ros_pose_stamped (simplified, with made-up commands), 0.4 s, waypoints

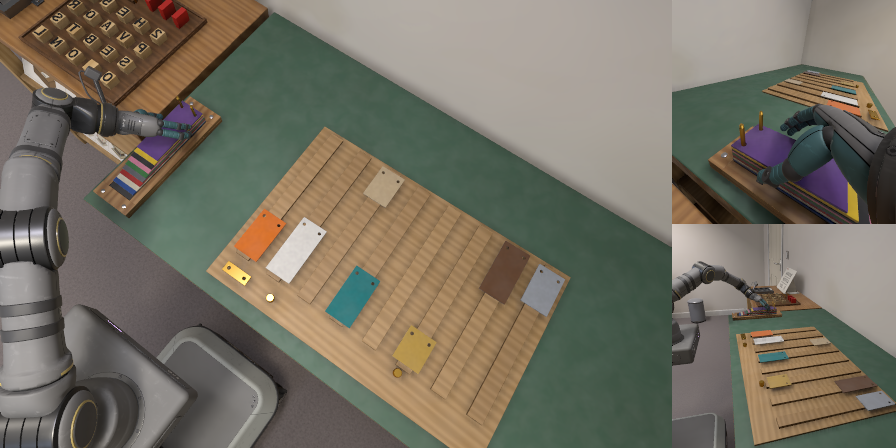R 567 291 907, 64 0 -77, 13 -99 11, 65, tips 13 2 105, 18 77 106, 3 81 106. Base. Camera 331 -273 1702, 30 17 -94, 58 -81 4
pose: {position: {x: 0.5666, y: 0.2909, z: 0.9069}, orientation: {x: 0.936, y: 0.082, z: 0.341, w: 0.028}}
gripper: {position: 0.0646}
thumb: {thumb_x: 0.0127, thumb_y: 0.0015, thumb_z: 0.1046}
index: {index_x: 0.0181, index_y: 0.0769, index_z: 0.1058}
middle: {middle_x: 0.0034, middle_y: 0.0806, middle_z: 0.1058}
base: {forward: 0.0000, left: 0.0000, turn_left: 0.000}

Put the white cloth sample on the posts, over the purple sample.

pose: {position: {x: 0.5653, y: 0.2805, z: 0.9292}, orientation: {x: 0.935, y: 0.082, z: 0.344, w: 0.028}}
gripper: {position: 0.0656}
thumb: {thumb_x: 0.0128, thumb_y: 0.0003, thumb_z: 0.1045}
index: {index_x: 0.0181, index_y: 0.0784, index_z: 0.1057}
middle: {middle_x: 0.0034, middle_y: 0.0786, middle_z: 0.1058}
base: {forward: -0.0001, left: 0.0002, turn_left: 0.000}
